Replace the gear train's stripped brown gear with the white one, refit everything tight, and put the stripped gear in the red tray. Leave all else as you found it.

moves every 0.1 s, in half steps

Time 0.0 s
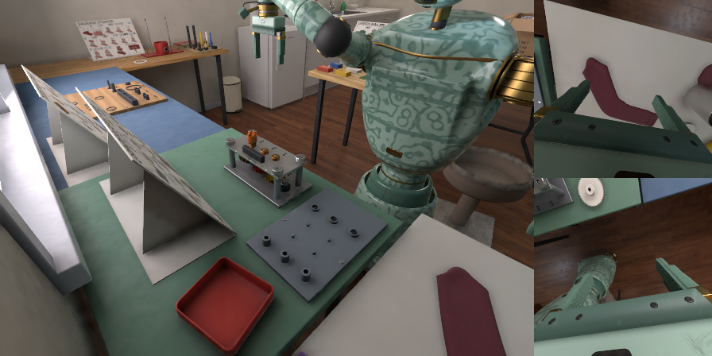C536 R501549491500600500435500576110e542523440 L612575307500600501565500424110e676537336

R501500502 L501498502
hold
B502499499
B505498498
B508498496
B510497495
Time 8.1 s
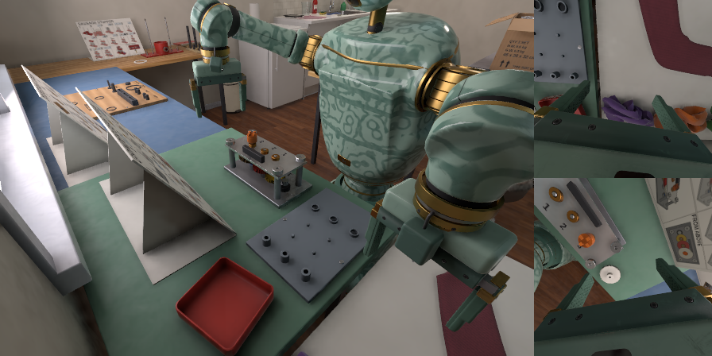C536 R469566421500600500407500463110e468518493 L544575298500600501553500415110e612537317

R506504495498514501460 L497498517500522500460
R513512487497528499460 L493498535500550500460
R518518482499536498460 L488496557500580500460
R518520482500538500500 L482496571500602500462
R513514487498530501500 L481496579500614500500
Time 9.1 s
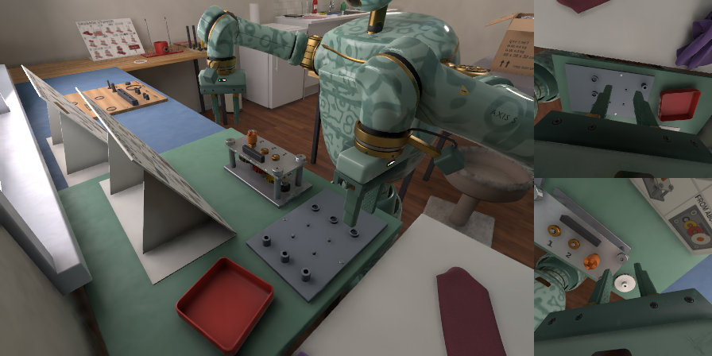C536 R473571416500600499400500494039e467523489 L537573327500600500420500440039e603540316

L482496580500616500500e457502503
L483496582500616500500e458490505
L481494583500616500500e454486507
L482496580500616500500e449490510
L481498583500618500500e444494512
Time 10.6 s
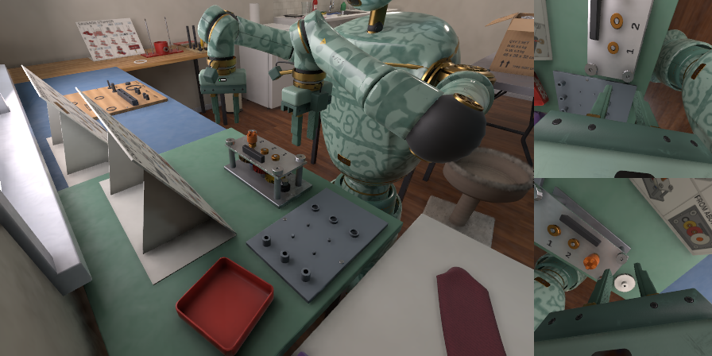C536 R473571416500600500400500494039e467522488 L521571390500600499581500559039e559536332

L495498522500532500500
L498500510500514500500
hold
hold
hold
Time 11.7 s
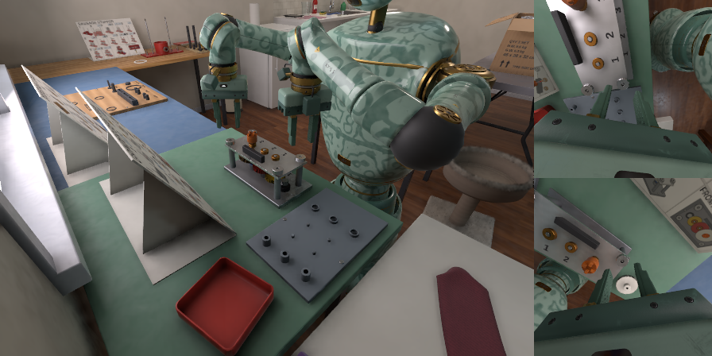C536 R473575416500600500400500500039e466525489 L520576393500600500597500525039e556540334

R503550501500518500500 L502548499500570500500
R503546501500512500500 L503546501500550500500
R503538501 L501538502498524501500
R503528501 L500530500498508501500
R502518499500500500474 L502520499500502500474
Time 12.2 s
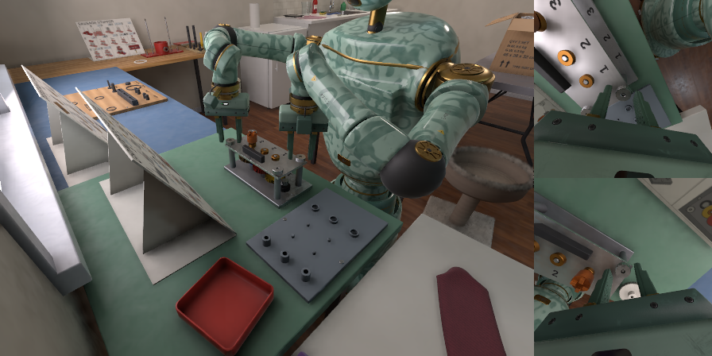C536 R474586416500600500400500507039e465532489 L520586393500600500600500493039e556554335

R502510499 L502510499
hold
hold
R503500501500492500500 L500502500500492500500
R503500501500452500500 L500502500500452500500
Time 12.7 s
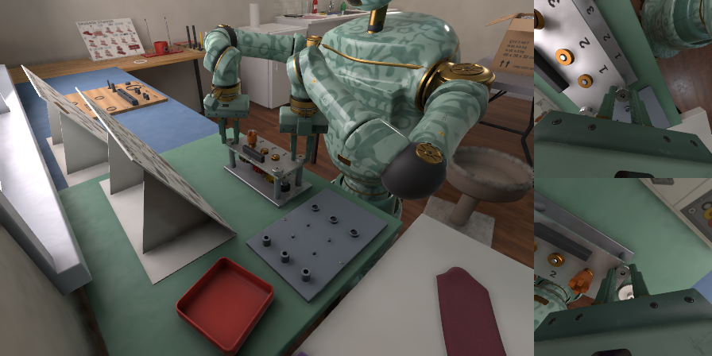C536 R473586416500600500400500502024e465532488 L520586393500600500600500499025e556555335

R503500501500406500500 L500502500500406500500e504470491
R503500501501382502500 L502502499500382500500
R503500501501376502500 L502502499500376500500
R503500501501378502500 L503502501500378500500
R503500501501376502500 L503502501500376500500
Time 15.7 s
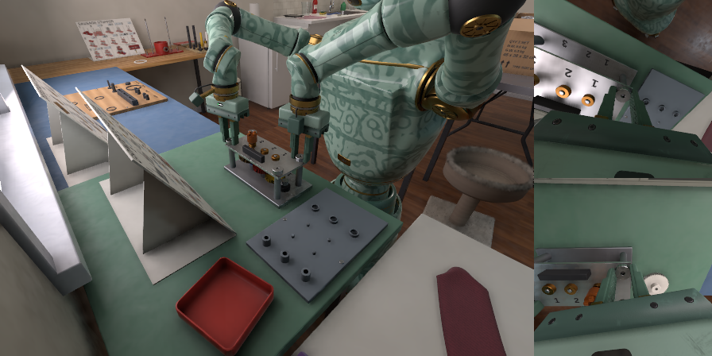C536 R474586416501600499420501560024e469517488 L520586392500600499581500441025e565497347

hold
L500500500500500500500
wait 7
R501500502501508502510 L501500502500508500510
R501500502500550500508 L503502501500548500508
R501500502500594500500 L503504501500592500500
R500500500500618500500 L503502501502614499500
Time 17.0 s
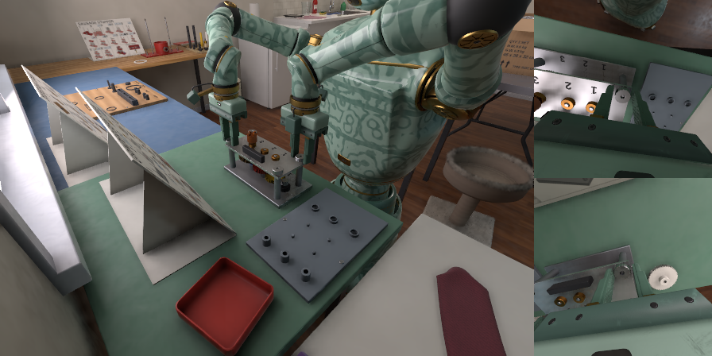C536 R474586416500600499445501583032e469517488 L520586393500600500556500417033e564502344

R502498499500624500500 L500500500499618498500
R502498499499624498500 L500500500500620500500
R500500500499624498500 L501500502500620500500
R500500500499624498500 L500500500500620500500
R501498502499624498500 L500498500500620500500
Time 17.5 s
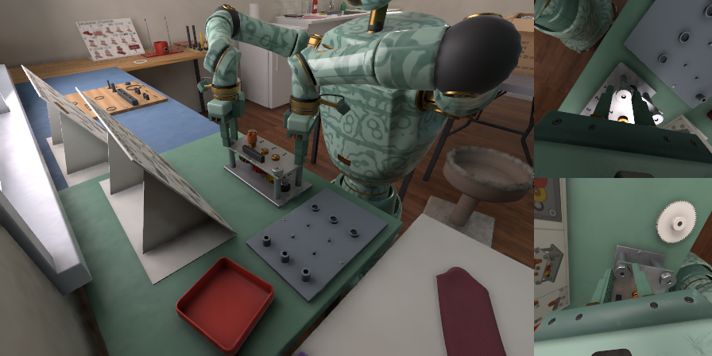C536 R473586416500600500551500586032e468519488 L520587393500600500453500412033e562515336

R501500502500622500500 L500498500500620500500
R501500502500624500500 L501500502498620501500
R502498499498624501500 L501500502498620501500
R502498499497624499500e498506501 L503500501497620499500
R501500502499624498500 L502500499499620498500
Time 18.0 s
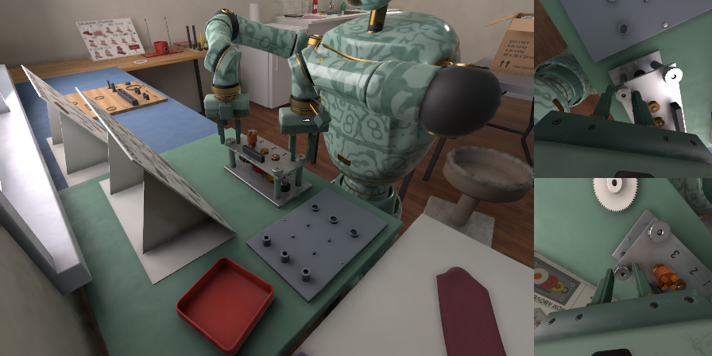C536 R474586416500600500600500503032e467522488 L520586393500600500400500490033e560527333

R501500502499624498500 L500500500500620500500
R500500500500622500500 L500500500500620500500e493554495
R500500500500622500500 L501500502500618500500
R503498501499624498500 L501500502500618500500
R501498502499624498500 L500498500498620501500
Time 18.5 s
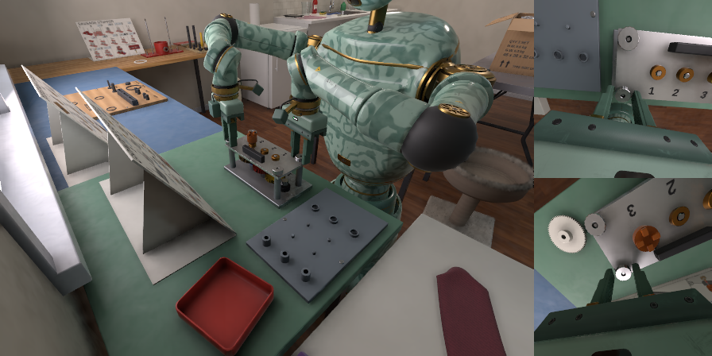C536 R473586416500600499536499407032e466525489 L520586393500600500454500589033e558540332

R501500502500624500500 L501500502498620501500e492552506
R500500500500624500500 L500500500498620501500
R502500499499624498500 L500500500500620500500
R502498499499624498500 L501500502500612500500e495528507
R501498502500622500500 L501500502500570500500
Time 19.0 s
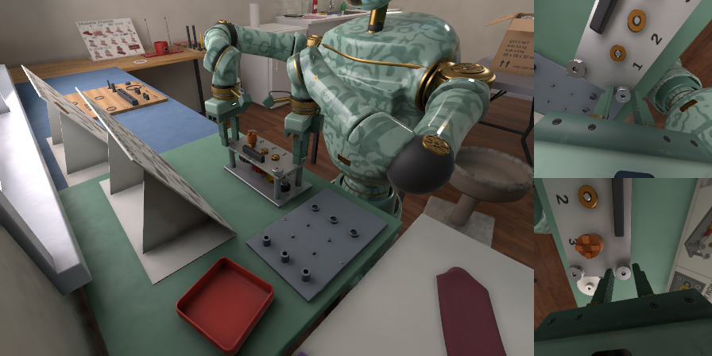C536 R473586416500600499432500427032e465530489 L520587393500600500556500583033e557552334

R503498501500606500487 L503498501498520501487
R503500501500524500500 L503498501500454500500
R503500501500434500500 L503500501500404500500
R503500501500386500500 L503500501500380500500
R503500501501374502495 L503500501500376500500e506452495
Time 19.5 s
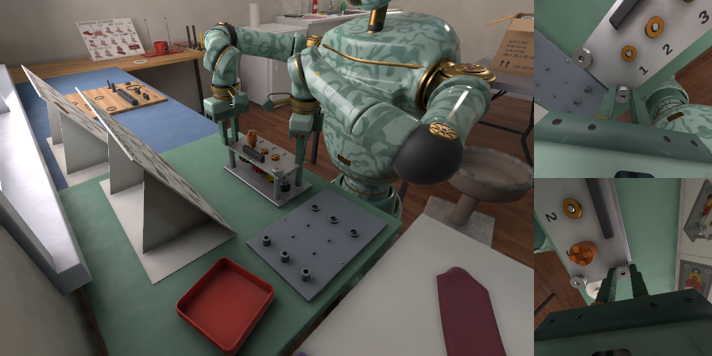C536 R473586416500600499432500427023e465530489 L520586393500600500516500599025e558545333

R503500501501372502500 L503500501502376499493
R503500501501372502500 L503500501502374499504
R504500503501374502500 L503500501502376499500
R504500503501374502500 L504500503500376500500
R504500503501376502500 L504500503500378500500
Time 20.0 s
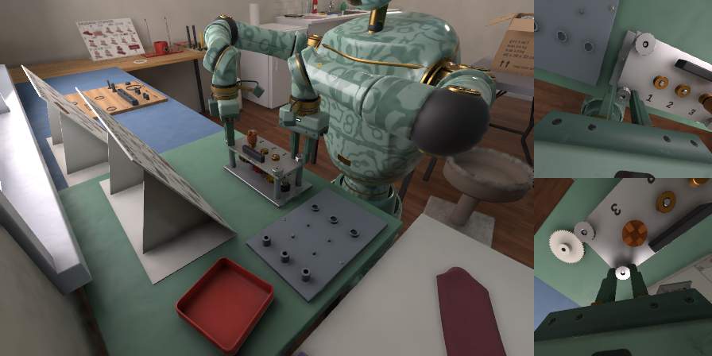C536 R473586416500600499526499404023e466526489 L520586392500600500424500565025e560532332

R504500503501374502500 L504500503500378500500e507454505
R504500503503372501500 L504500503502376499500
R504500503503374501500 L504500503502378499500
R502500504503376501500 L502500504500378500500
R502500504501376502500 L502500504500376500500
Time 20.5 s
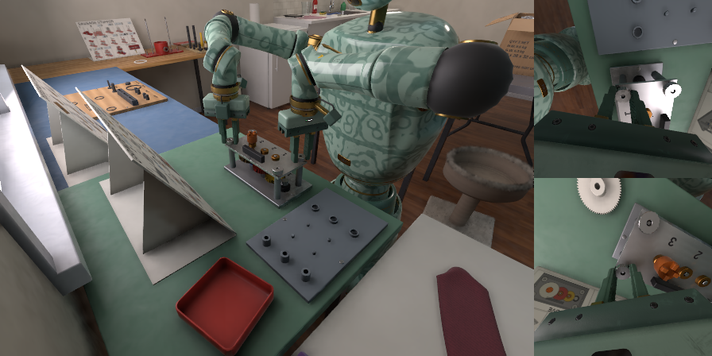C536 R473586416500600499598499481023e467522488 L520586392500600500408500461025e562519335

R502500504501374502500 L502500504500376500500
R502500504501374502500 L504500503500378500500
R502500504502374504500 L504500503500378500500
R502500504502374504500 L504500503500376500500
R502500504501372502500 L504500503500376500500
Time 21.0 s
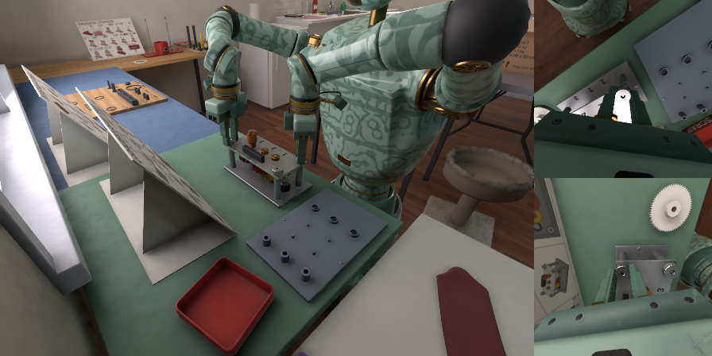C536 R474586416500600499560500580023e468520488 L520586392500600500495500400025e564505341

R500500504501374502500 L504500503500376500500
R500500504501374502500 L504500503500376500500e505458533
R501500502501374502500 L504500503500376500500e502480517
R501500502501374502500 L504500503500376500500e503484514
R501500502501384502500 L504500503500386500500
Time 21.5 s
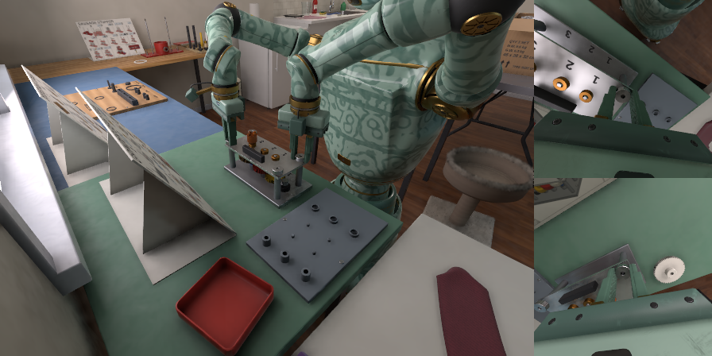C536 R474586416501600499443501582023e469517488 L520586392500600500593500463025e565496348

R501500502501426502500 L504500503500428500500
hold
hold
R501500502501500502500
L503498501500500500500
hold
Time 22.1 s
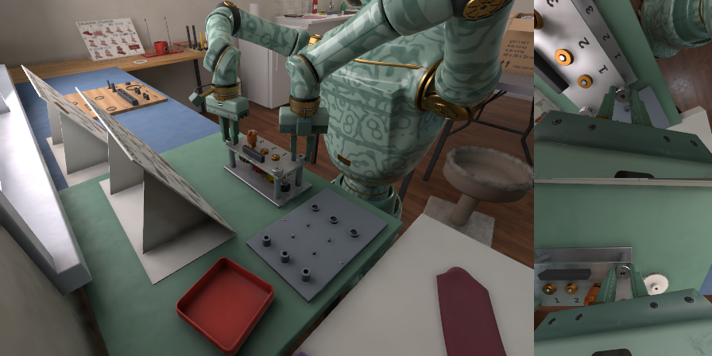C536 R474586416501600499420501560023e469517488 L520586392500600500600500495025e565493351

hold
hold
L503498501500500500500
hold
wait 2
R501500502501508502510 L503498501500510500510
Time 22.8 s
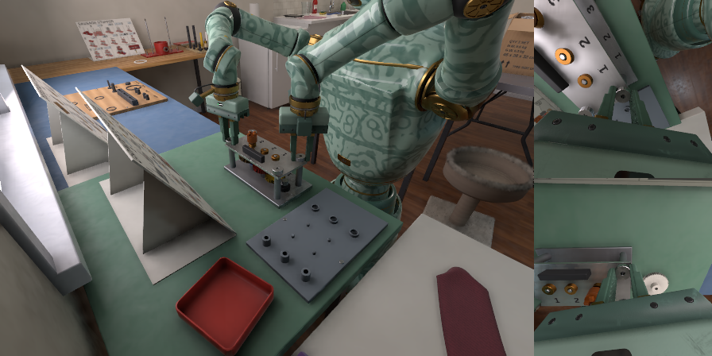C536 R474586416501600499420501560023e469517488 L520586392500600500600500496025e565493351

R501500502500550500500 L503500501500552500508
R500500500500594500500 L503500501500598500500
R500498500500618500500 L503500501499620498500
R502498499500624500500 L500500500499622498500
R503498501499624498500 L498498501500620500500
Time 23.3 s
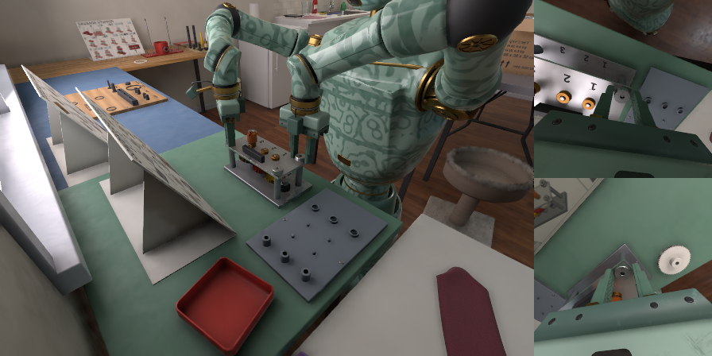C536 R474586416500600500486500599033e469518488 L520586393500600500567500426033e564503343

R500500500497624499500 L500500500500622500500
R500500500497624499500 L500500500500622500500
R503500501499622498500 L501500502500620500500
R503498501500624500500 L501498502500622500500
R500498500500624500500 L502500499500622500500
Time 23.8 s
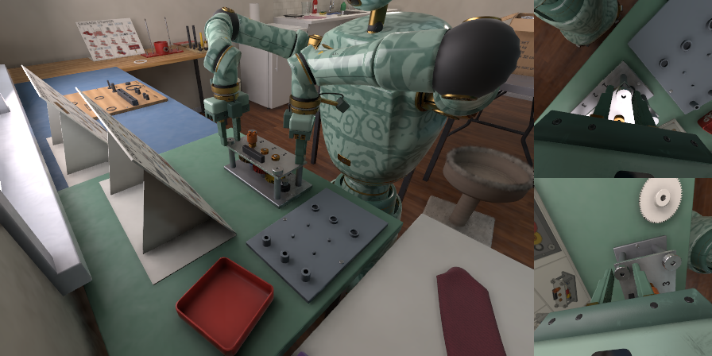C536 R474586416500600500583500556033e467521488 L520586393500600500464500407033e562516336

R500500500499624498500 L500500500500622500500
R500500500499624498500 L501500502500620500500
R501498502500624500500 L500498500498620501500
R503498501500624500500e498506501 L502500499498620501500
R503500501497622499500 L500500500497620499500
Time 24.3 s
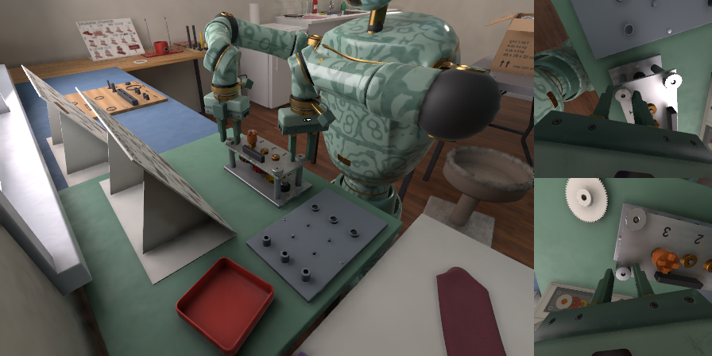C536 R474586416500600500586500450033e467524488 L520586392500600500401500490033e560529333

R500500500497624499500 L501500502499622498500e489554496
R500500500500624500500 L501500502500622500500
R503498501502622499500 L500500500500620500500
R503498501499624498500 L500498500498622501500
R501498502497624499500 L501498502498620501500
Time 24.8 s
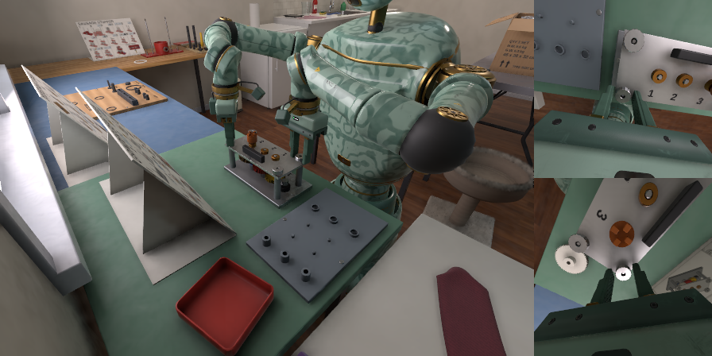C536 R474586416500600500503500400033e466528489 L520586392500600500438500578033e558541332

R500500500499622498500 L501500502500620500500e492554506
R500500500500622500500 L503500501500620500500
R500500500500622500500 L500500500500620500500
R501498502499608498487 L501500502498604501487e499510503
R503500501499524498500 L501500502498522501500
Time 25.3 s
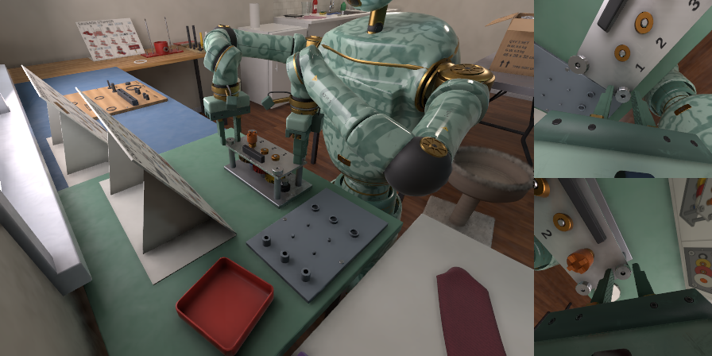C536 R473586416500600499409500460025e465533489 L520586393500600500547500588027e557552334

R503498501500434500500 L502498499500434500500
R503498501501386502500 L502498499502386499500
R503498501501376502493 L503498501500376500500
R503498501501374502504 L503498501500374500495
R503498501501374502500 L503498501500374500500
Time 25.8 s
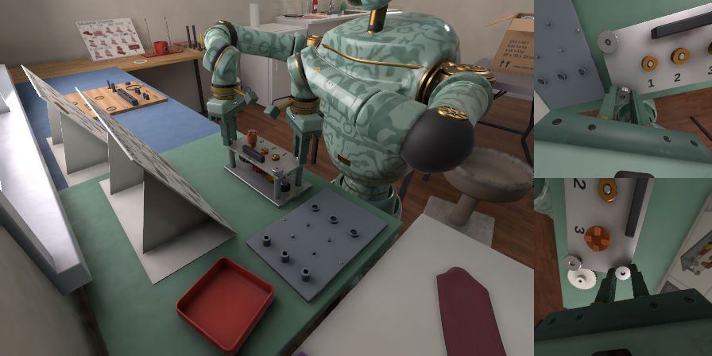C536 R473586416500600499471499404024e465529489 L520586392500600500463500593024e559539332

R504498503501376502500 L504498503500376500500
R504498503501374502500 L504498503500376500500e506454504
R504498503501376502500 L504498503500378500500
R504498503503376501500 L504498503500376500500
R504498503503376501500 L502498504501376502500
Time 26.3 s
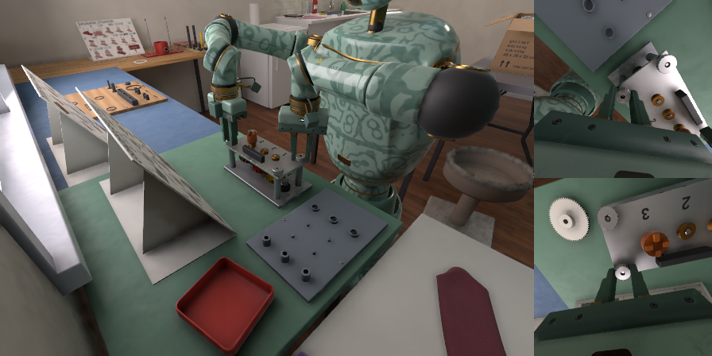C536 R473586416500600499574499432024e466525488 L520586392500600499400500507024e561525333

R504498503501376502500 L502500504501378502500
R504498503501376502500 L502500504501378502500
R502498504501376502500 L502500504501376502500
R502498504501376502500 L502500504500376500500
R502498504501374502500 L502500504500376500500
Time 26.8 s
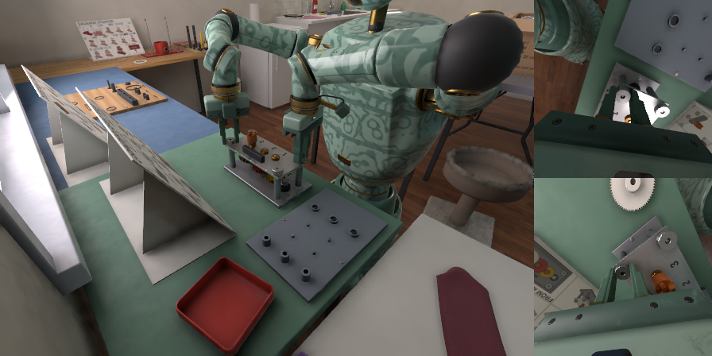C536 R473586416500600499593500537024e467522488 L520586392500600500451500413024e563512338

R502498504501376502500 L502500504500378500500
R502498504501376502500 L501500502500378500500
R502498504501376502500 L501500502500378500500
R502498504501374502500 L501500502498376501500
R502498504501374502500 L501500502498376501500e505468524
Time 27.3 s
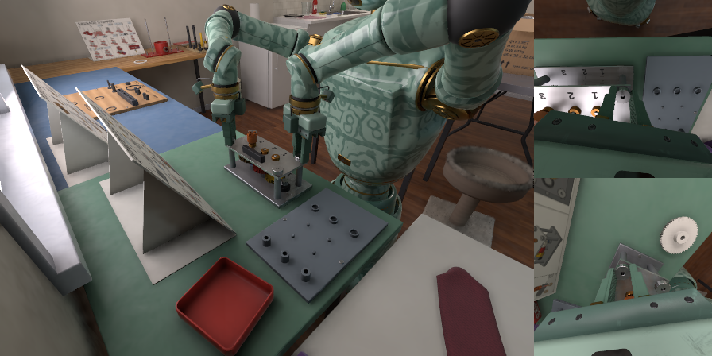C536 R474586416500600499507501600024e468519488 L520586393500600500557500418024e564499346

R501498502501376502500 L501500502498378501500e501488511
R501498502501376502500 L503500501498376501500
R501498502501384502500 L503500501498384501500
R501498502501426502500 L503500501498428501500
L503500501500472500500
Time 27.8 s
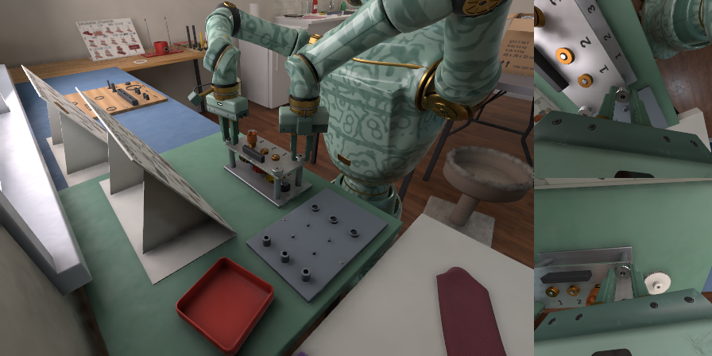C536 R474586416501600499423501564024e469517488 L520586393500600500600500498024e565492352

R501498502501494502500
hold
hold
R501500502500550500510 L504500500500552500510
R501500502500600500508 L504500500500602500500
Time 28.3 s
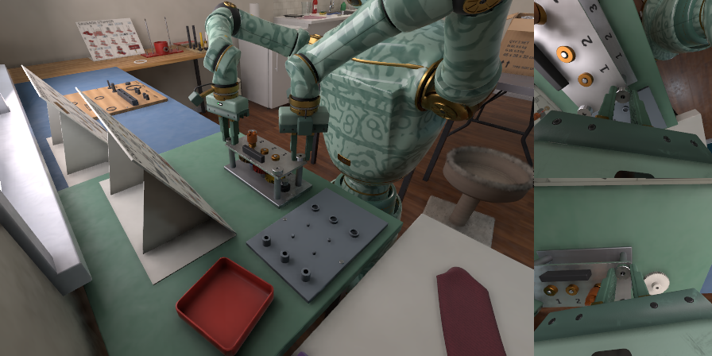C536 R473586416501600499428501569034e469517488 L520586393500600500600500491026e565493351

R502498499500622500500 L502500499500622500500
R502498499500624500500 L500498500500622500500
R501500502499626498500e500500500 L498498501500624500500
R501500502499624498500 L500500500500624500500
R500498500499624498500 L500500500500624500500
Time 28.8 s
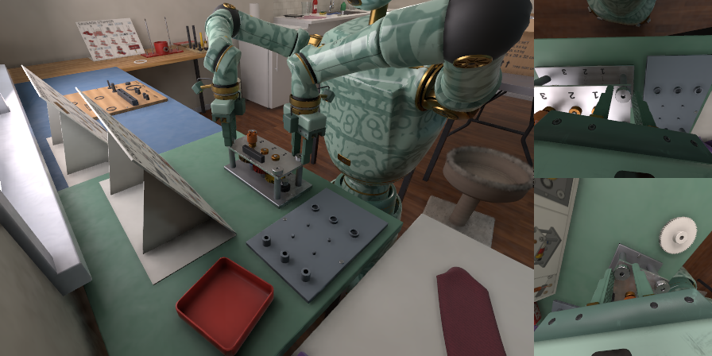C536 R474586416500600500530500595032e468518488 L520586393500600500536500407034e564507340

R500498500500624500500 L500500500499624498500
R500498500500624500500 L500500500500622500500
R503500501497624499500 L501500502500622500500
R503500501497624499500 L501498502500622500500
R501500502499622498500 L500498500498622501500
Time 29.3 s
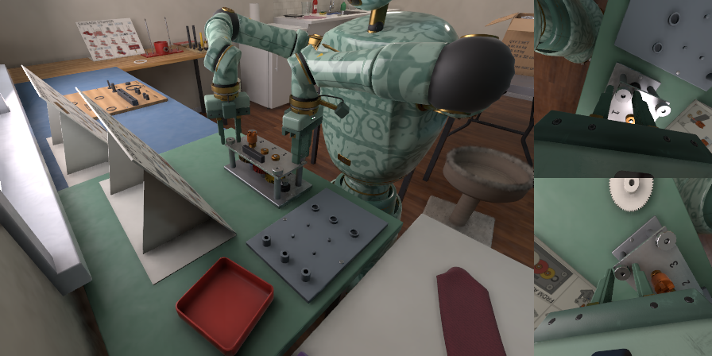C536 R474586416500600499597500525032e467521488 L520586393500600500440500420034e562520335

R500500500500622500500 L500500500498622501500
R502498499500624500500 L500500500500622500500e489556492
R503498501499624498500 L501500502499622498500
R501500502499624498500 L501500502500622500500
R501500502500622500500 L501500502498622501500
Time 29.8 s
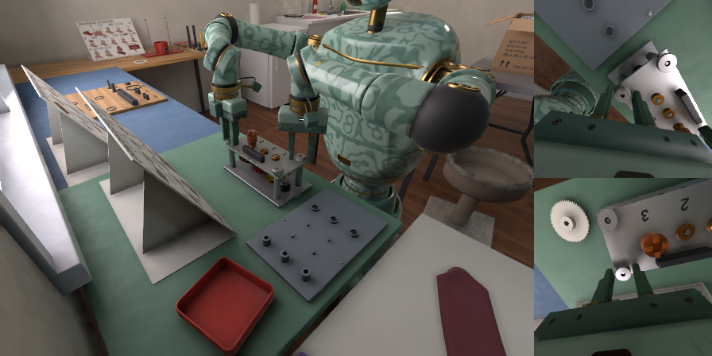C536 R474586416501600499565499424032e466525489 L520586393500600500402500518034e559533332

R500498500500624500500 L502500499498624501500
R500498500499624498500 L502500499500622500500e492554502
R501498502499624498500 L500500500500622500500
R501500502500624500500 L500500500498622501500
R502500499500622500500 L501498502498622501500e490548512
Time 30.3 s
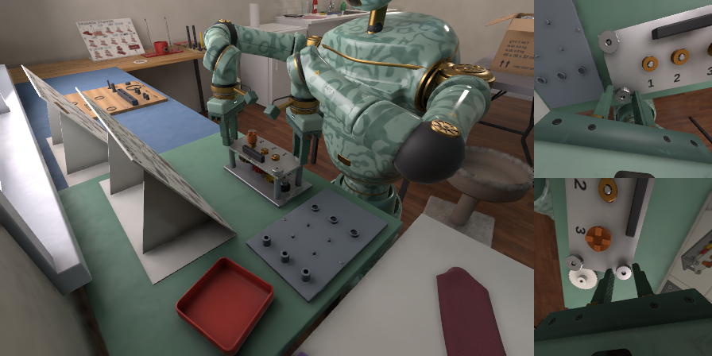C536 R473586416500600500460500409032e465529489 L520586392500600500473500596034e558546333

R502500499499622498500 L501498502498622501500e493538508
R500500500499606498487 L501500502499606498487e497512504
R501500502500524500500 L503500501499522498500
R503498501501434502500 L503500501500432500500
R503498501501386502500 L503500501500384500500
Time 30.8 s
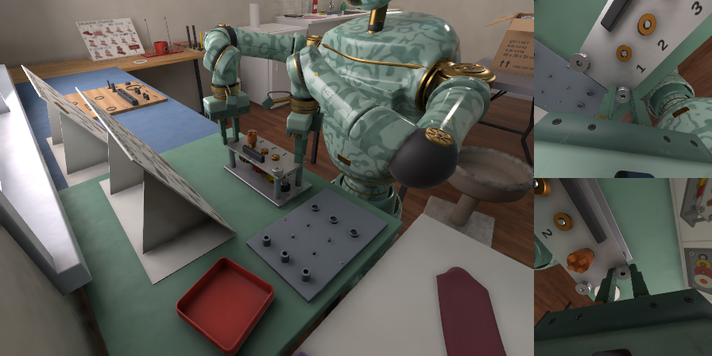C536 R473586416500600500418500443024e465531489 L520586393500600500526500596025e557547333

R503498501501376502500 L503500501500376500493
R503498501501374502494 L503500501500374500504
R503498501501374502500 L503500501500374500500
R504498503500376500500 L504500503502376499500
R504498503500374500500 L504500503500376500500e506454504
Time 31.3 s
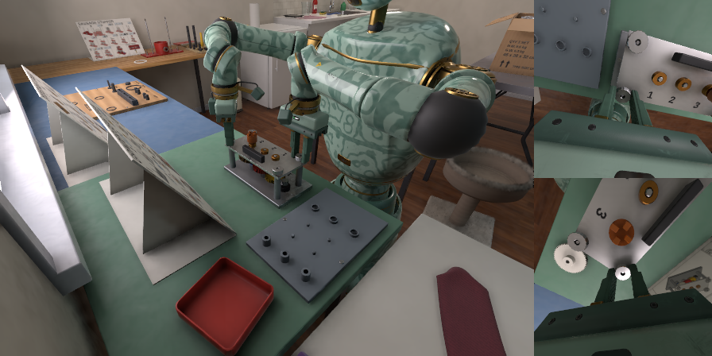C536 R473586416500600499515499401024e466527489 L520586392500600500425500566025e560533332

R504498503501374502500 L502500504500376500500
R504498503501376502500 L502500504500376500500
R504498503501374502500 L502500504500376500500
R501498502503376501500 L502500504500378500500
R501498502503378501500 L501498502501378502500
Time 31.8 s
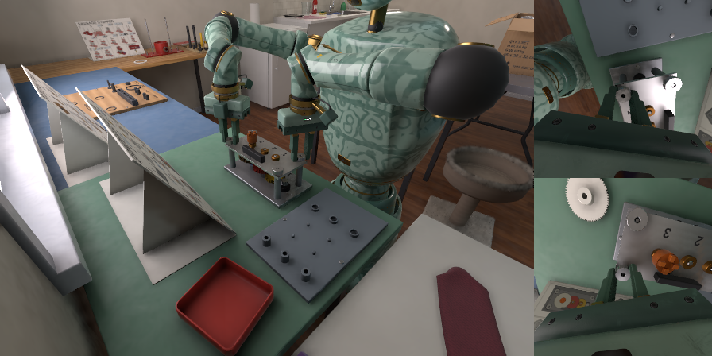C536 R473586416500600499596500472023e467523488 L520586393500600499408500460024e561520335

R501498502501378502500 L503498501501378502500
R503498501501376502500 L503498501500376500500
R503498501501374502500 L503498501500376500500
R503498501501374502500 L503498501500376500500
R503498501501376502500 L504500503500376500500
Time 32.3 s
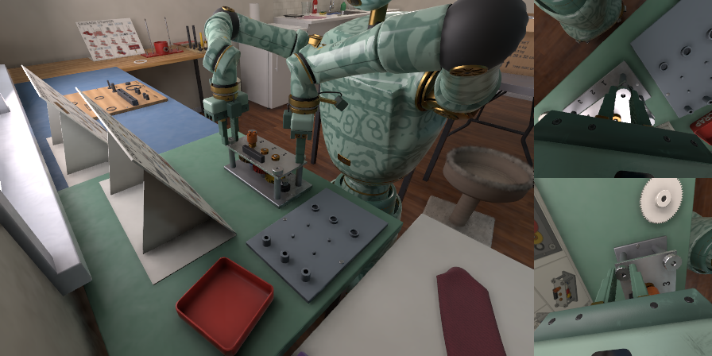C536 R473586416500600500568500574023e468520488 L520586392500600500495500400024e563506341

R503498501501376502500 L505500502500376500500
R504498500501376502500 L505500502500378500500
R505498502501376502500 L504500503500376500500e505470524
R504498503501376502500 L504500503500378500500e501488511
R504498503501376502500 L504500504500376500500
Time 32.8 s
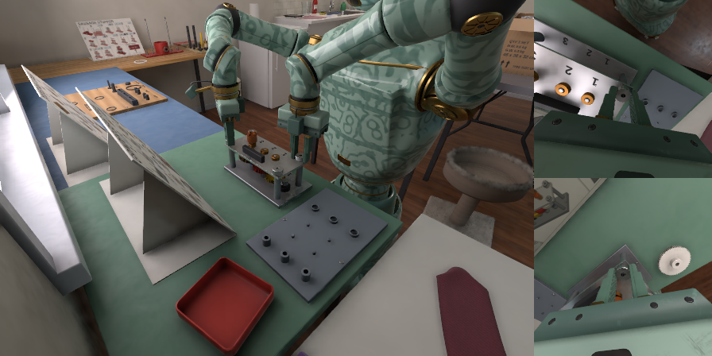C536 R473586416500600499463500593023e469518488 L520586392500600500588500452024e565497347

R504498503501384502500 L504500504498384501500
R504498503502426499500 L504500504498426501500
R504498504502472499500 L504500503500472500500
hold
hold
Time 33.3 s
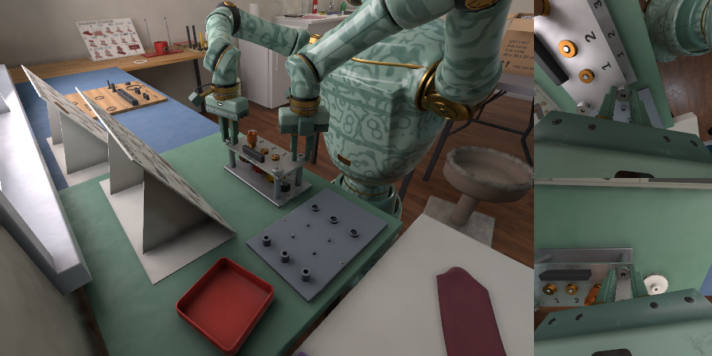C536 R473586416500600499419501559023e469517488 L520586392500600500600500506024e566491353

R501498502500500500500
hold
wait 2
R502498504500552500510 L503500505500552500510
R503498505500602500500 L503500505500602500500
R504498503501624497500 L501498502500624500500
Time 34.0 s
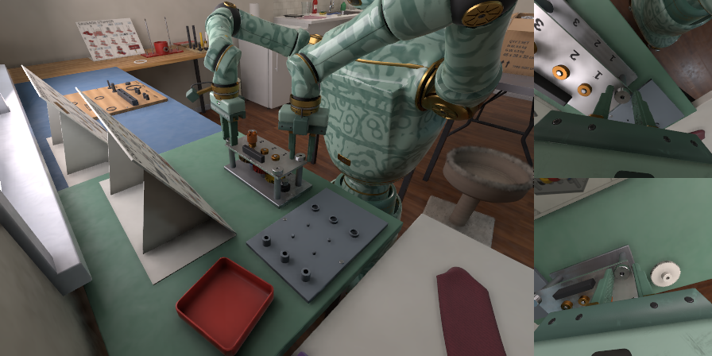C536 R473586416500600499454500589033e469517488 L520586393500600500592500461034e565495349

R502498499499624498500 L500498500499624498500
R500500500499624498500 L500500500499622498500
R501498502500624500500 L500500500502622499500
R500498500499624498500 L500498500502624499500
R502500499499624498500 L500498500500624500500
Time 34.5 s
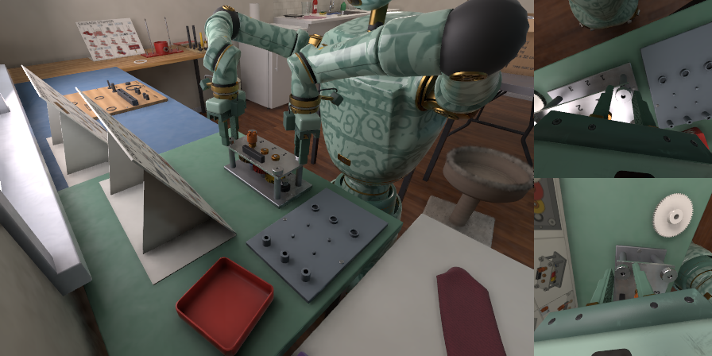C536 R473586416501600500560500580033e468520488 L520586393500600500505500400034e563509339

R500500500500622500500 L500500500498622501500
R501498502500624500500 L501500502500622500500
R503498501498624501500 L500500500499624498500
R502500499497624499500 L500500500500624500500
R500500500499622498500 L501500502498622501500
